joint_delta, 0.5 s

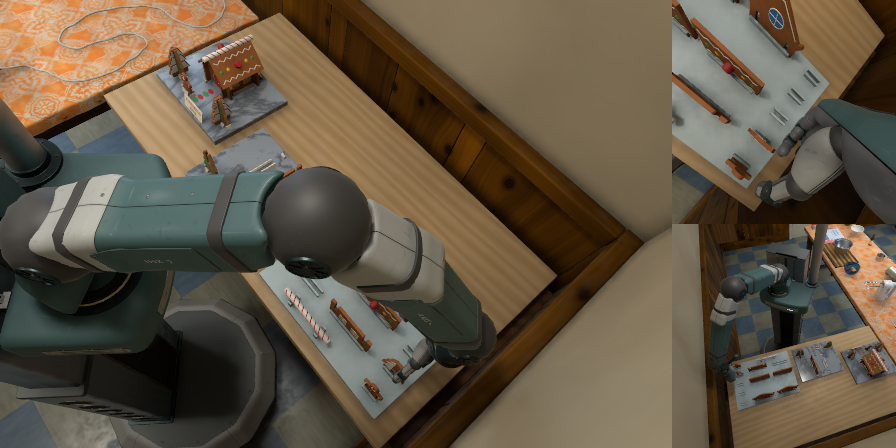R joints 11 58 87 35 -48, 555 -115 128, -49 -36 -80, 64 48 -60, 24, tips 15 8 124, 20 49 107, 6 44 68. Torso joints 827. Base. Camera 340 -249 998, 10 45 -89, 100 -5 8

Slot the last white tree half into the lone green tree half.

R503512489495495495t500508500i500500500m500500501
